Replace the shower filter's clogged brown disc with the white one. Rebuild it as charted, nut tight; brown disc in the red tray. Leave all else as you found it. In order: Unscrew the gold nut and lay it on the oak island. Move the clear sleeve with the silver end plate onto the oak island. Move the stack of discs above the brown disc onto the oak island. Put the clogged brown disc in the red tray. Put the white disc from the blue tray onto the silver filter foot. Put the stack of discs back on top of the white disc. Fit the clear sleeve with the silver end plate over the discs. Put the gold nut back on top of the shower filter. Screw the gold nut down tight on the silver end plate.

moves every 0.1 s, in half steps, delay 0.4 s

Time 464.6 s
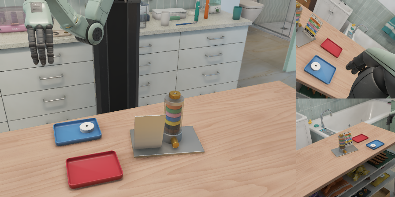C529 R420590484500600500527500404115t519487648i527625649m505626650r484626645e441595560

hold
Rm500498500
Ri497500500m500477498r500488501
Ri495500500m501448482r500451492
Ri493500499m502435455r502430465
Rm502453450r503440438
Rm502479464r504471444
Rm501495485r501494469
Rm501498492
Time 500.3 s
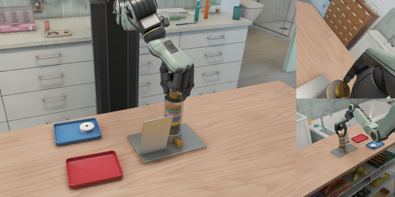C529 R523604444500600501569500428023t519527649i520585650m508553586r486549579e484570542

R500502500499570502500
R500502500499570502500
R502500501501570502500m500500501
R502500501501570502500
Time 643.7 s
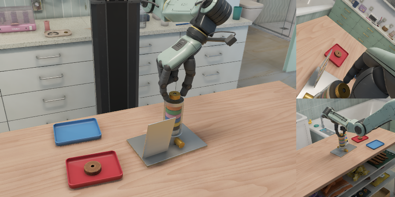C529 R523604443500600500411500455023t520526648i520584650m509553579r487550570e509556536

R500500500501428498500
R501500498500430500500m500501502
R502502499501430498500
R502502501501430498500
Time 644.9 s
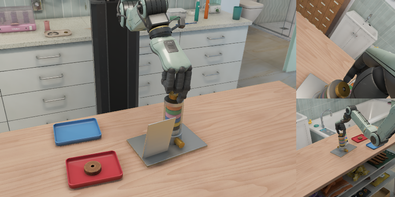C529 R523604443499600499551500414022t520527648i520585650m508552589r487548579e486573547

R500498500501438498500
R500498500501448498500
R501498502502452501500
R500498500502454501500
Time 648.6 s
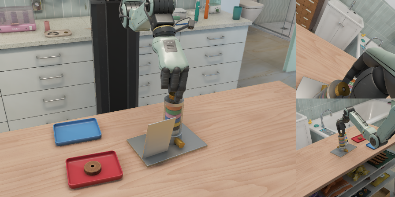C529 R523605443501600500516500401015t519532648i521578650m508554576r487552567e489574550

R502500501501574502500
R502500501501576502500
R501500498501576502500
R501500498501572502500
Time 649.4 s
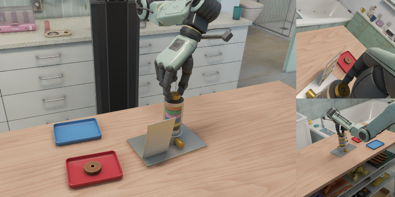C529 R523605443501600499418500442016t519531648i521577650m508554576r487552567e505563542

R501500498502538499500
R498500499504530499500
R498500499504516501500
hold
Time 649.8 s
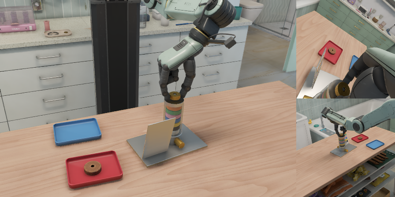C529 R523605443500600498403500477015t520531648i520578650m508554576r487552567e512550532

hold
hold
Rt501507499i501494499
R498500499500498500500t499500500i500500501
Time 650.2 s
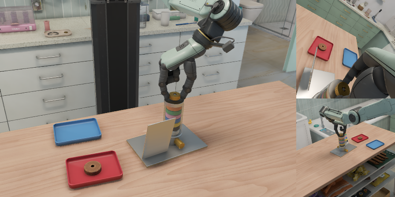C529 R523605443500600500400500495015t521531648i520578650m508554576r487552567e515537525

R499500498i500501500
R501500498500496500500t500500499
R501500498500490500500t501500499i500501499
R501500496500482500500t501499500i500501500
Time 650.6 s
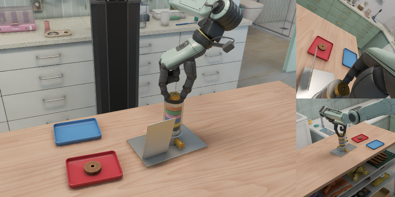C529 R523605443500600500400500495016t521531649i520578650m508554576r487552567e515537525

R501500498500470500500t501496500i500504499
R500500500501462498500i499504500
R498502501500458500500t499498500i499504500m500499504r500498504
R498500499500456500500t499501500m500498508r500498506
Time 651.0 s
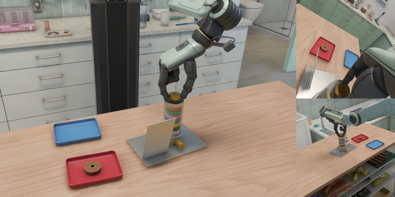C529 R523605442500600500401500489019t520529648i520580650m508554576r487552567e514539526

R500502500500450500500m500498509r500499506
R501500498498438499500m499500508r500499507
R500500500498428499500m500500503r500499506
R499500502500424500500m500500503r500498505
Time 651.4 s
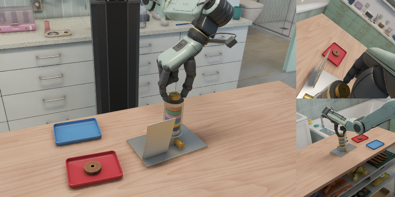C529 R523605442500600500408500460024t521526648i520584650m508553578r487551569e511552533

R500502500500426500500m500500503r500499503
R501502498501426498500
R501502498501428498500
R500500500501430498500
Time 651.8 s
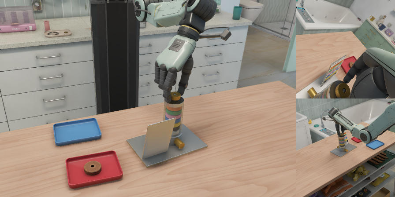C529 R523605442500600500438500421022t520527648i520585650m508552586r487549578e504565543

R502500501501432498500
R502502501501432498500
R500500500501432498500
R501500498501432498500
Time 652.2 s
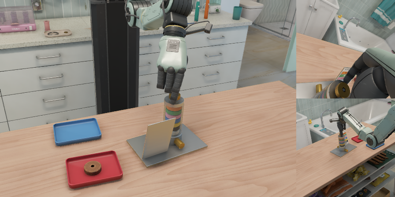C529 R523605442499600500490500400022t520527648i520585650m508552589r487548580e495573549

R501500498501432498500
R500500500501430496500
R500500500503430497500
R500500500502428499500
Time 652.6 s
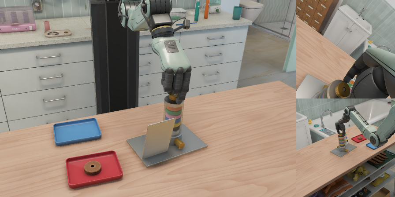C529 R523605442499600500541500409022t520527648i520585650m508552589r487548580e488573548

R502500501502430499500
R502500501502438499500
R500498500502444499500
R500498500502448501500
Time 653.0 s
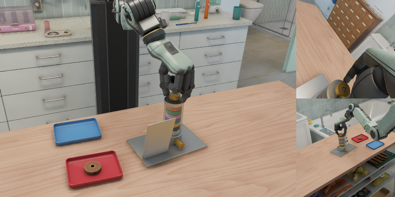C529 R523605442500600499582500443022t520527648i520585650m508552589r487548580e484568540

R499498502500454500500
R501498502500462500500
R502498501500476500500
R500498500500490500500
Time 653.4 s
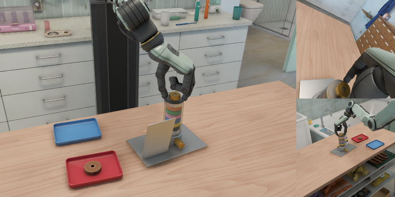C529 R523605442500600500599500487022t520527648i520585650m508552589r487548580e483555527

hold
hold
hold
Rt499502501i500496500
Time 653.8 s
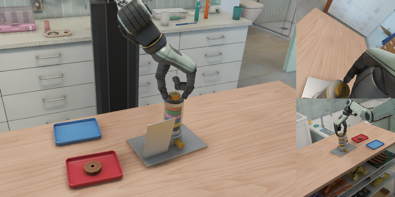C529 R524605442500600500599500511022t520527648i520585650m508552589r487548580e484543519

R500500500500502500500t500504500i501494500
Rt500504500i501494500
R500500500500502500500t500505500i501494500
R500500500500504500500i500499500
R500500500500506500500i501495499
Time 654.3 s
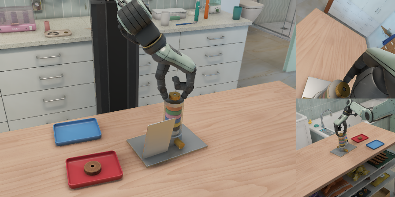C529 R523605442500600500599500511021t520528649i520584650m508552589r487548580e484543519

R500500500500508500500t500509498i501489497m500500497r500500497
R500502500500512500500t501514496i502483495m500500496r500500496
R500500500500500500500t502516495i502483495
Rt503517495i503482495m500500496r500500496
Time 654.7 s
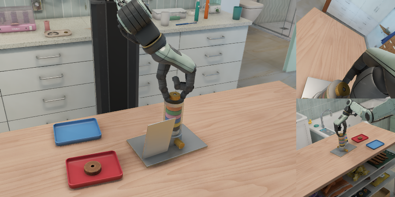C529 R523605442500600500600500508016t520531649i520580651m508552589r487548580e483544519

Rm500500496
Rt502517496m500500496r500500497
Rm500500496r500501497
hold
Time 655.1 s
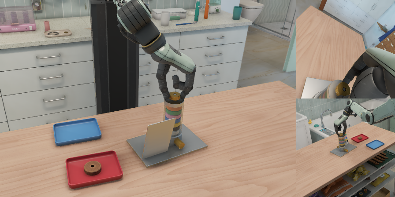C529 R523605442500600500600500506014t519532648i520578650m508552586r487548576e483546521

R500498500500506500500m500500496r500501497
R499498502500518500500
R499498502500534500500m500501497r500501497
R499498502500546500500t503516496i502484496
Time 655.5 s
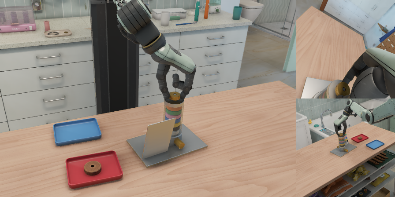C529 R523605442500600500600500506014t520532648i521578650m508552580r487549572e483545520

R499498502500554500500t503513497i501487497m500502498r500502498
R500500500500560500500t504515497i502485496m500501499
R500500500499568502500t504517496i502483495
R499500502499572502500
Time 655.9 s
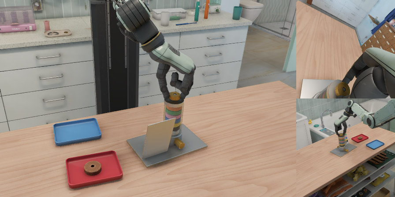C529 R523605442500600500599500487014t518532648i521578650m508553577r487550568e483552525

R499500502498572499500
R499500502500572500500
R500500500499570502500
R500500500499568502500
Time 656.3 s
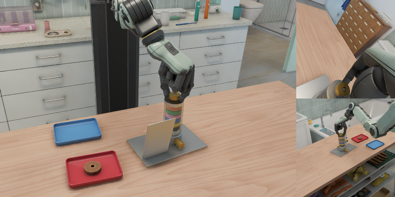C529 R523605442500600500582500442015t519532649i520578650m508554575r487552567e483565536

R500498500499568502500
R500500500499568502500
R500500500499568502500
R500498500501570502500
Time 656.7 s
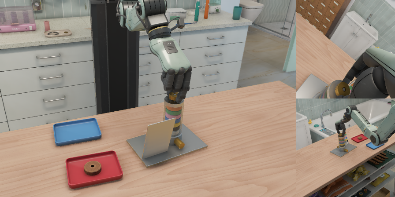C529 R523605442500600500539500408015t519532649i520578650m508554575r487552567e487573547

R500498500501570502500
R500500500501572502500
R500498500501574502500
R500498500501574502500
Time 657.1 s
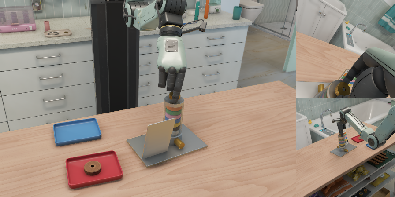C529 R523605442501600500488500401015t519532649i520578650m508554575r487552567e493574550

R500498500501572502500
R500498500501570502500
R500498500501562502500
R500498500502552501500
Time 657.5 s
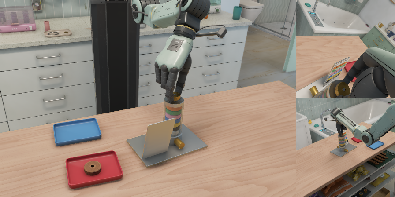C529 R523605442501600500437500422015t519532649i520578650m508554575r487552567e501568546

R500498500502546501500
R500498500502542501500
R500498500502532501500t505518495
R500498500502520501500
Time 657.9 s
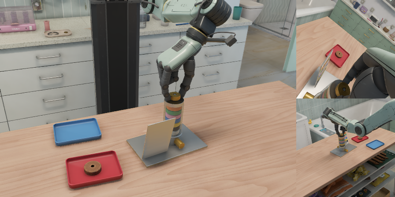C529 R523605442500600499408500462015t519532649i520578650m508554575r487552567e510555536

R498498501502510499500
hold
hold
Rt504517496i502485496
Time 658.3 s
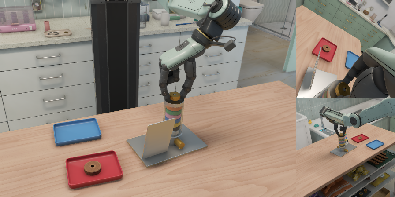C529 R523605442500600499401500489015t518532648i520578650m508554575r487552567e514542527

R500498500t502508498i501493498
R500498500500498500500t499500500i500501500
R500498500500496500500t500499500
R500498500500494500500
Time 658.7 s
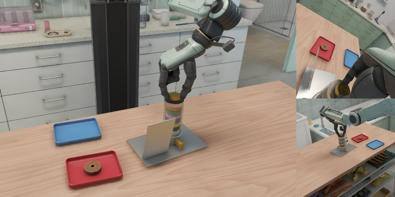C529 R523605442500600500400500491015t520532649i520578650m508554575r487552567e514539526

R500500500500490500500t501500500i500500499
R500500500500482500500t500499500i500501500
R500500500500470500500t500496500i499505500m500500501r500499501
R500500500500460500500t500496500i499506500m500499506r500498506
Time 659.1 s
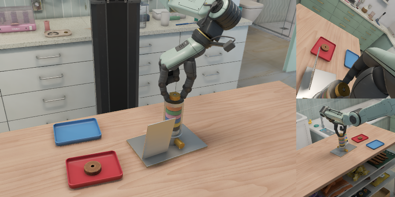C529 R523605442500600500401500489018t519530649i520580650m508554575r487552567e514540526

R500500500500454500500t500498500i499504500m500498509r500497508
R500500500500452500500t500501500i500501500m500498509r500497508
R498500499500444500500m500500503r500499506
R500502500500432500500m500500503r500500504
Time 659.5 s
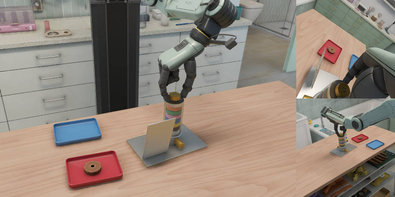C529 R523605442500600500404500472022t519527649i520583650m508554576r487551568e512547530

R500502500498424499500m500500503r500500503
R500500500498424499500m500500503r500500502
R500500500501428498500m500500503
R500500500501428498500
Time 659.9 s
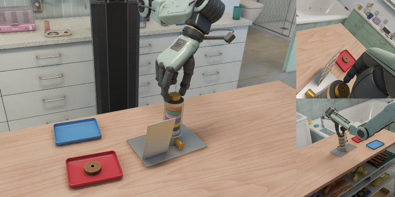C529 R523604442500600501424500435023t519527649i520586650m508552585r487548577e507560539

R501502498501428498500
R501502498501430498500
R500500500501432498500
R500500500499432498500
